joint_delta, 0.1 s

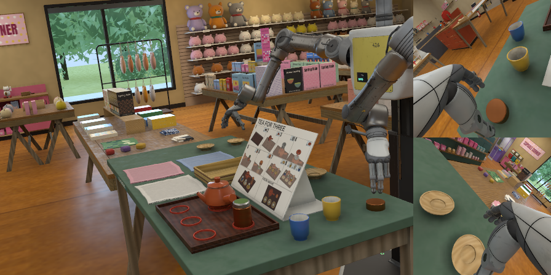R joints 31 103 -91 93 30 -30 126, 388 -816 97, 1 -2 -100, 38 -92 2, 104, tips 8 -20 127, 25 122 129, 6 123 130, -12 123 126. L joints 85 59 -122 130 -136 83 -23, 417 328 84, 0 1 -100, -58 -81 -1, 81, tips 11 -2 134, 26 -99 136, 7 -99 135, -11 -43 71. Torso joints 792. Base. Camera 1373 1402 593, -34 -92 -21, -92 37 -11

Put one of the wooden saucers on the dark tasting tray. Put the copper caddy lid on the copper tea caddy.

R490489502491481500519500t500500500i500500500r500500500 L487493499492488499505501t500500500i500500500m500500500r500500499 B500500500
